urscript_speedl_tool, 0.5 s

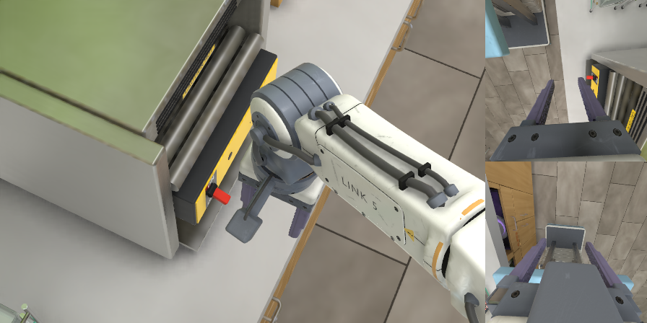R 499 794 236, 0 100 0, 90 0 -43, 80. L 58 763 313, -2 100 2, -90 -3 43, 48. Camera 1948, 3 89 45, 100 -3 0

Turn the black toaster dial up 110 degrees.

speedl(in_tool([0.000, 0.000, 0.000, 0.00, 0.00, 0.00]), a=5) # right
rq_move(0) # right
speedl(in_tool([-0.098, 0.021, 0.078, -0.70, -0.11, -0.12]), a=5) # left
rq_move(102) # left
